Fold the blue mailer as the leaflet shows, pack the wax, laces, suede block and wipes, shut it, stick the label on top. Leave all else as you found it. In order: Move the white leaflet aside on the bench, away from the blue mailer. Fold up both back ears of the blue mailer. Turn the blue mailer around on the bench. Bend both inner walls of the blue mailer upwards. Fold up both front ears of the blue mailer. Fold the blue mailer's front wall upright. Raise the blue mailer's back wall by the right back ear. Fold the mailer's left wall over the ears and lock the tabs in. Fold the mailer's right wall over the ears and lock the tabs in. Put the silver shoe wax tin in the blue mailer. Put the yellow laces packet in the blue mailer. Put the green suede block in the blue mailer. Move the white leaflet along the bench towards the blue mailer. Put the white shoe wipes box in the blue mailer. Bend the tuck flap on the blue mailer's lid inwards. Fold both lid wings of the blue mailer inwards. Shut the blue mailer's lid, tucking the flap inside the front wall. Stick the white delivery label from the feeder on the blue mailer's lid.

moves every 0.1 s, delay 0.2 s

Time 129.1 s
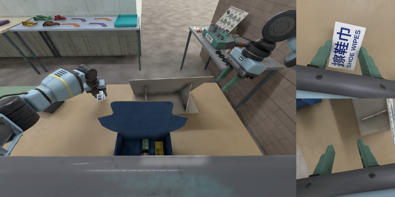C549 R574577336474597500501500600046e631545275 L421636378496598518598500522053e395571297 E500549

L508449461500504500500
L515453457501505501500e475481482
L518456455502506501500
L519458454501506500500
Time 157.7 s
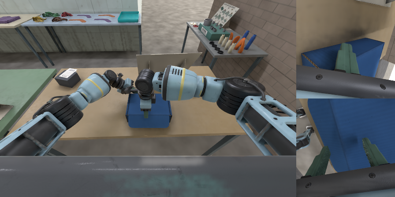C549 R497624338500600503502497600066e569563309 L484638384571569512570431484000e428579304 E500549

hold
R500500500
hold
R500501498502500500504 L499499500
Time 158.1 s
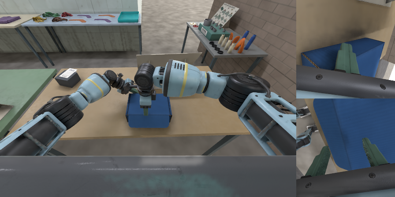C549 R497619338500600503502497600066e570560310 L484638384571569512570431485000e428580304 E500549

R500504490509500500500 L498490503
R500506480517500500500 L496480505499500501540
R500507471524500499500 L487476498497500507540e477484503
R501507466529500499500 L476479487495499513540e462482500
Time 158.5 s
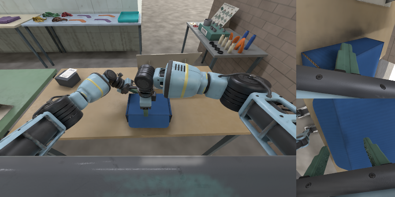C549 R497619336500600509503491600070e572560310 L484637384571569512570431485000e427579305 E500549

R500511465533500499500 L465485477493499519540e456481496
R499516468537500499500 L457491467490498524529e457478494
R500525479539500499500 L457501463490498524500
R499531495540500500500e460532491 L466506467492498520500
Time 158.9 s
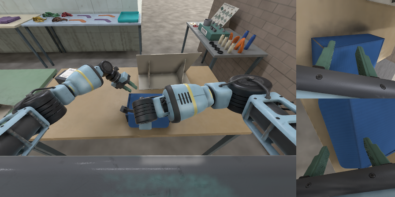C549 R498623324502587549502451587070e572562309 L475627380558581509582443489049e414571305 E500549

R499531510533500500500e468527489 L480513473494499513500
R500523521521499500500e483516492 L493519480
R501515527510499499500e496505498 L499520487
R501510527e502499501 L501517492
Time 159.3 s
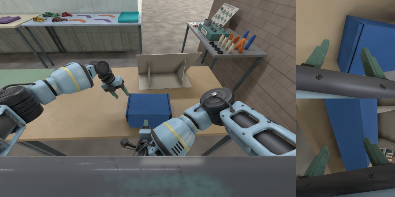C549 R498634320503549587502413549070e557574306 L460629367532595500595468497064e402566302 E500549

R501505521500500500500e504497502 L501512497
L501509499
R500501502 L500508499
L500505499500500501500
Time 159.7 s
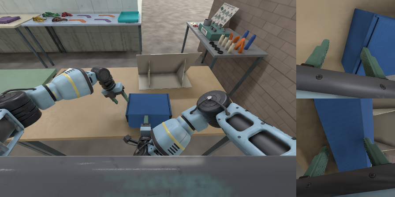C549 R498639330502540592501408540070e556575306 L460636363531595499595469498064e400569300 E500549

hold
hold
hold
R500493500 L499505499
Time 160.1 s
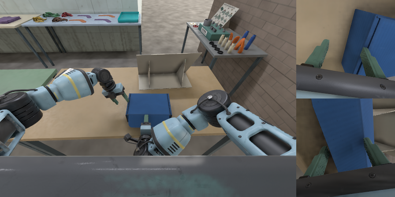C549 R498639331502541591501409541070e557575306 L460637363532595500595468498064e400570300 E500549

R500486500 L499506499
R500481500
R500479499
R500473499
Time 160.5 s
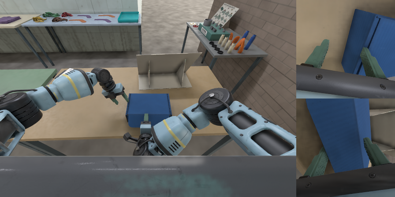C549 R498635331502541591501409541070e557574307 L460637363532595500595468498064e400570300 E500549

R500468499e502480506
R500464501e502477507
R499464503e504477506
R500464506e506478505
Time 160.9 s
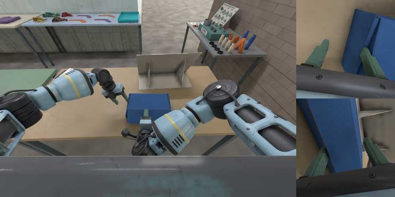C549 R498623330502541591501409541070e559567309 L460637363532595500595468498064e400570300 E500549

R500464509e507477504
R500466512e508478503
R500468513e508479502
R500474512e507482501
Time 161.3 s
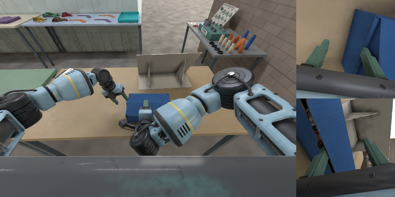C549 R498608332502541591501409541070e562557311 L460637363532595500595468498064e400570300 E500549

R500481509e504487501
R500489505
hold
hold
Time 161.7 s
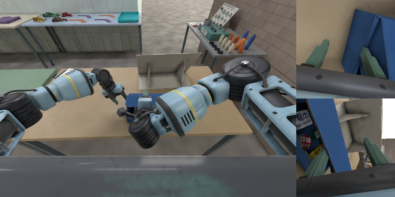C549 R498598337502541591501409541070e565549312 L460637363532595500595468498064e400570300 E500549

hold
R500504491 L494496504500500501500
R500506480499501500506 L491488511501501498460
R499499475492500500500 L498484529505502488460
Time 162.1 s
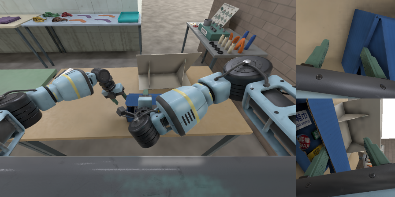C549 R498597336502541591501409541070e565549312 L460636363532595500595468497064e400570300 E500549

R499490476484500501500e503488500 L508487543508502478460
R500489485481500500500e507477500 L512494540508502478460
R500491496482500500500e511481500 L511498530507501483465
R500491501482501500500e514489499 L510499524506501487500
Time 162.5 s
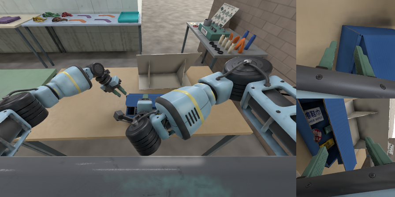C549 R498596326502554584502416554076e565549312 L460631376552585505585449492028e403571301 E500549

R500491501482501501500e514494499 L509501522505501488500
R500491505480500501500 L515500519505500489500
R501498516471500501500 L525507511503500493500
R501503527465500501500 L533510505501500497500
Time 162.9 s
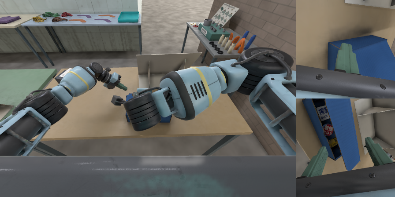C549 R498592326502574567502433574076e570543312 L465630386568573510573434486000e417573305 E500549

R502508532466500501500 L534510502
R502511532469500501500 L529510500
R500510527474500501500 L523511497
R500507521481500501500 L517512494e499511496
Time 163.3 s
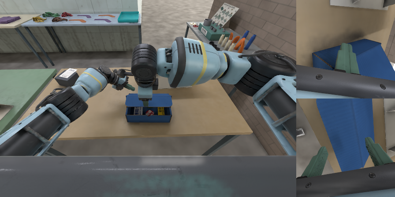C549 R498593337501597524503476597076e574544311 L478634388571569511570430484000e433572308 E500549

R500505512490500500500 L510510493
R500502504497500500500 L504506492
R500500500 L502501494
L501501496
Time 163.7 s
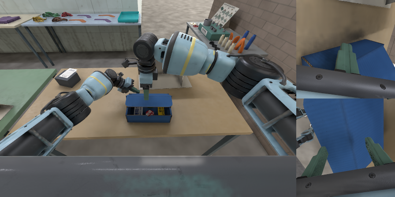C549 R498596344500600500503500600076e568548311 L484638385571570511570431485000e435576306 E500549

R501501500500500500500
hold
hold
hold
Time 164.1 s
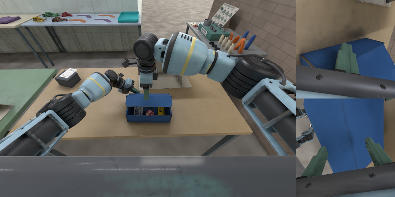C549 R498596345500600500503500600076e568548312 L485638384571570512570431485000e430578305 E500549

L500500499
R499500500 L500500498
hold
hold
hold
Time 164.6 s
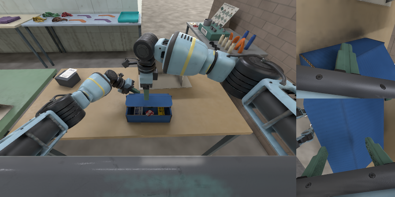C549 R498596345500600500503500600076e568548312 L485638384571569511570431484000e429578305 E500549

R501513509492500500530
R501524517485500500500
R501524514488500500500
R500515506496500500504
